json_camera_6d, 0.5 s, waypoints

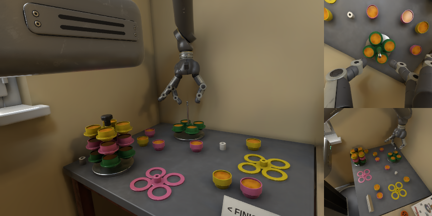R 118 -40 861, 6 99 10, -98 4 20, 57, tips 0 -41 176, 30 122 160, 0 39 178, -30 123 159. Camera 324, -8 -97 -22
{"arm": {"position": [0.118, -0.040, 0.861], "rotation": [-0.189, 0.111, -0.976, -0.980, 0.042, 0.195], "gripper": 0.057, "thumb": [0.000, -0.041, 0.176], "index": [0.030, 0.122, 0.160], "middle": [0.000, 0.039, 0.178], "ring": [-0.030, 0.123, 0.159]}}

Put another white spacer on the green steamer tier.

{"arm": {"position": [0.160, -0.060, 0.770], "rotation": [-0.686, 0.161, -0.709, -0.726, -0.090, 0.682], "gripper": 0.057, "thumb": [0.000, -0.041, 0.176], "index": [0.030, 0.127, 0.156], "middle": [0.000, 0.039, 0.178], "ring": [-0.030, 0.125, 0.156]}}
